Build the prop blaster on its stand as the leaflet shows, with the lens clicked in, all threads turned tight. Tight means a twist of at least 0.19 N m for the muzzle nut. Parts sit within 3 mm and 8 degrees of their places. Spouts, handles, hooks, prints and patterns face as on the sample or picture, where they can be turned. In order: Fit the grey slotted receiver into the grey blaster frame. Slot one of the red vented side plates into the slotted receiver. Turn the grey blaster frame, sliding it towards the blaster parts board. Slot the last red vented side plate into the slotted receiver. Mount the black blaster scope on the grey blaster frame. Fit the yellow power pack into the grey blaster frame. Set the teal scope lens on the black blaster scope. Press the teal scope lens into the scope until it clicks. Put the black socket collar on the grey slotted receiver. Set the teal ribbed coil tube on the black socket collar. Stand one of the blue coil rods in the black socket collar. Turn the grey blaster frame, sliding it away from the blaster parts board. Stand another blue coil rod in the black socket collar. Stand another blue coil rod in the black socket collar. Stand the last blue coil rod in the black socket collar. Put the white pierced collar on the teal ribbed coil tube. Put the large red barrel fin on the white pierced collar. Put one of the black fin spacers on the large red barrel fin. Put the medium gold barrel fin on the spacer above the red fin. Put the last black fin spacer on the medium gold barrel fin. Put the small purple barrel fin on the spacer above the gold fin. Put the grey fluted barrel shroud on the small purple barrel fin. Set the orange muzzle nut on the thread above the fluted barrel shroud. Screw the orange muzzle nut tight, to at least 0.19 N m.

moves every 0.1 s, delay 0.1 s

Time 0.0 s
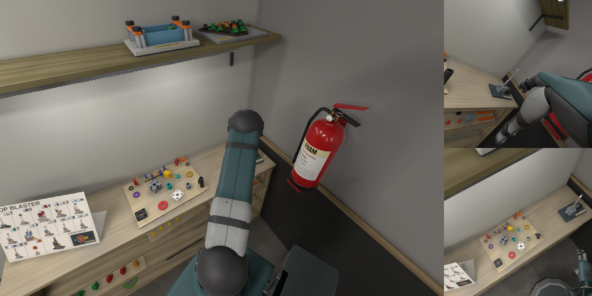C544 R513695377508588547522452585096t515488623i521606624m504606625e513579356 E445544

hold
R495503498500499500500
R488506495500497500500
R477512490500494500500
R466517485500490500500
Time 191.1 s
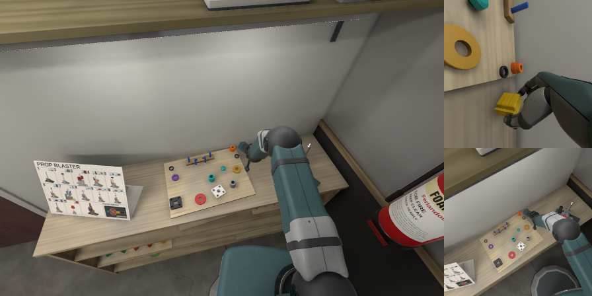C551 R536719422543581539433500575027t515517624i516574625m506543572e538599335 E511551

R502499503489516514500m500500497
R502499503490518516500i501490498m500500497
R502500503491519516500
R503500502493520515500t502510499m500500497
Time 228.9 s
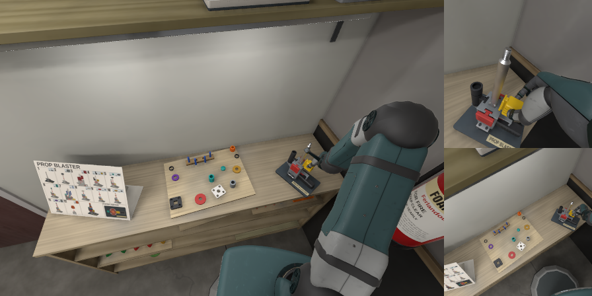C551 R603688377477595523579504561012t515528624i516565625m507545562e575560310 E511551

R500501500
R500502499500501500500
R501503499
R500503500
R500503500500500500500
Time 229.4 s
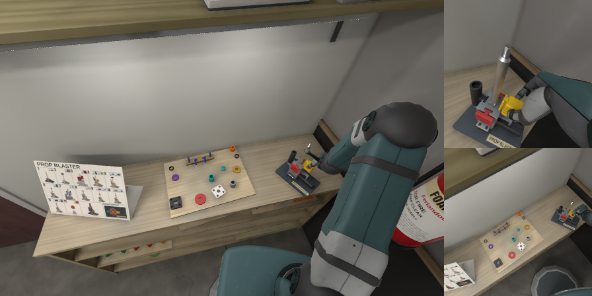C551 R603689377477594524580504560012t515528624i516565625m507545562e576560310 E511551

R500503500
R500502500
hold
hold
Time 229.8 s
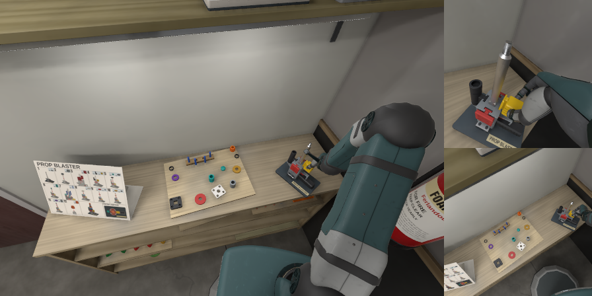C551 R603690377477594524580504560012t515528624i516565625m507545562e576561311 E511551

hold
hold
R500506500
R500513500
R500518500t503517495i502484495
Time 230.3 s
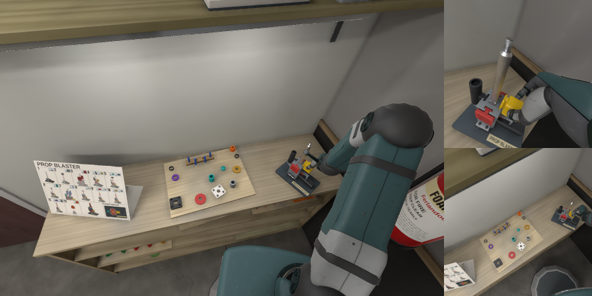C551 R603692377477594524580504560012t515528624i516565625m507545562e576562312 E511551

R500519499
R500515499
R500510500
hold
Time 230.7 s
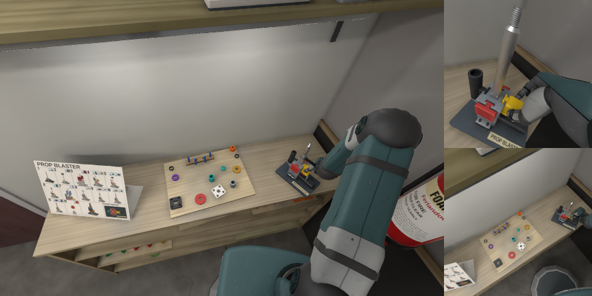C551 R603699377477594524580504560012t515528624i516565625m507545562e578567315 E511551

hold
hold
hold
hold
